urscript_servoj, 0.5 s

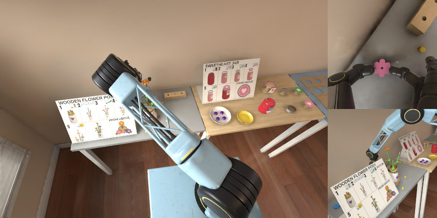R joints -42 72 -32 78 23 37 156, 813 216 18, 12 -27 -96, -83 -56 5, 35, tips 0 -31 158, 30 116 164, 0 27 159, -30 117 164. Torso joints 659. Base. Camera 12 195 980, 57 -8 -82, -13 -99 0
servoj([-0.7263, 1.2598, -0.5661, 1.3680, 0.4053, 0.6371, 2.7310])
rq_move(197)
set_thumb([0.000, -0.031, 0.158])
set_index([0.030, 0.116, 0.164])
set_middle([0.000, 0.027, 0.159])
set_ring([-0.030, 0.117, 0.164])
set_torso([0.659])
set_base([0.000, 0.000, 0.0000])

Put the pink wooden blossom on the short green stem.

servoj([-0.6183, 1.0730, -0.4941, 1.4576, 0.3824, 0.7270, 2.5074])
rq_move(222)
set_thumb([0.000, -0.027, 0.157])
set_index([0.030, 0.100, 0.174])
set_middle([0.000, 0.021, 0.158])
set_ring([-0.030, 0.104, 0.171])
